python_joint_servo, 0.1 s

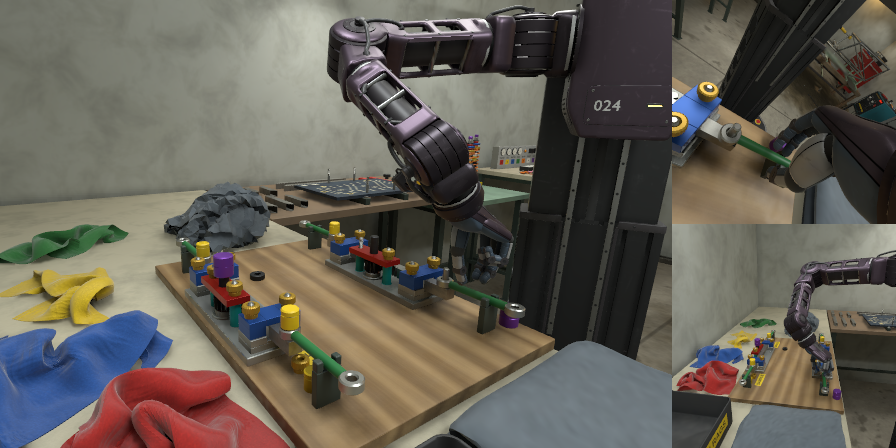R joints 86 56 -120 107 118 -63 -104, 327 -188 102, 0 -1 -100, -76 65 -1, 20, tips 12 23 104, 20 55 105, 5 56 105, -8 34 55, -18 33 50. Torso joints 738. Base. Camera 928 -140 319, -89 -39 -25, -41 91 3
arm.servo_j([1.493, 0.981, -2.088, 1.875, 2.060, -1.094, -1.822])
arm.gripper.move(0.020)
arm.move_thumb(0.012, 0.023, 0.104)
arm.move_index(0.020, 0.055, 0.105)
arm.move_middle(0.005, 0.056, 0.105)
arm.move_ring(-0.008, 0.034, 0.055)
arm.move_little(-0.018, 0.033, 0.050)
torso.move(0.738)
base.move(0.000, 0.000, 0.000)

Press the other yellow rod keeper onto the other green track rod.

arm.servo_j([1.515, 1.078, -2.087, 1.838, 2.102, -0.946, -1.646])
